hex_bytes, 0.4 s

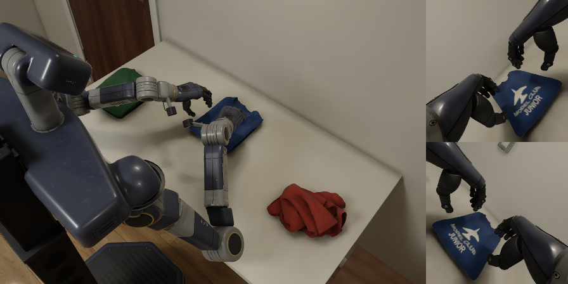R 55 985 891, 12 94 33, 31 -35 88, 50, tips 15 15 124, 21 79 125, 4 79 125, -12 80 122, -28 82 110. L -42 985 976, 30 94 16, -84 34 -42, 50, tips 15 -14 125, 21 -79 126, 4 -79 125, -13 -79 122, -27 -81 110. Base. Camera 1897, 0 77 64, 100 0 0

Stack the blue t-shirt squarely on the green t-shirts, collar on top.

8916997F36AD7D38657BF80080080080080080080080080080080080080080080089795F7F195D7D47897C3800800800800800800800800800800800800800800800800800800
